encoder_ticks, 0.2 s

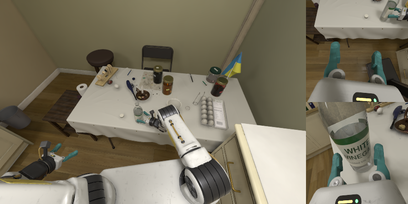R joints -13 91 -8 77 -39 -75 -166, 554 8 814, 63 76 -17, 77 -64 0, 72. L joints 105 17 32 146 69 47 13, 274 363 1030, 75 -23 -62, -42 -89 -19, 72. Torso joints 732. Camera 18 -8 1630, 63 -8 -77, -13 -99 0
1897,3083,1955,2920,1605,1191,163,72,3246,2244,2410,3711,2834,2581,2199,72,732

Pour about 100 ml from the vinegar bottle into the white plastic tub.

1887,3100,1962,2875,1614,1223,173,72,3247,2243,2410,3711,2833,2582,2199,72,732
